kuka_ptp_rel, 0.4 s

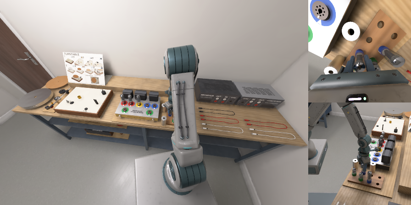R joints -2 34 -17 120 18 29 -50, 482 -86 83, -1 0 -100, 38 -93 0, 30. Torso joints 549. Base. Head -10 48. Camera 1 137 759, 66 -11 -74, -17 -99 0

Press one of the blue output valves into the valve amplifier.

PTP_REL {A1 -0.62, A2 -1.64, A3 -0.85, A4 -0.03, A5 -0.87, A6 1.68, A7 0.64}
GRIP(19.2)
